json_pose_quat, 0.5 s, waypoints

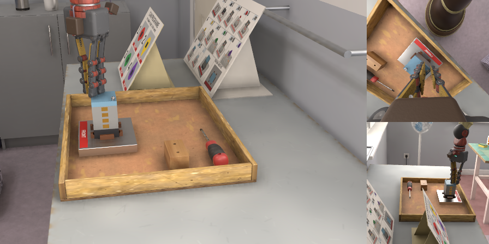R 463 207 136, 0 0 -100, -81 59 0, 15. Base. Camera 616 -842 494, 5 92 -40, 100 -5 0
{"arm": {"position": [0.463, 0.207, 0.136], "rotation": [0.002, 0.454, -0.891, 0.000], "gripper": 0.015}, "base": [0.000, 0.000, 0.000]}

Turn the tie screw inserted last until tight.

{"arm": {"position": [0.470, 0.206, 0.138], "rotation": [0.002, 0.873, -0.488, -0.003]}}
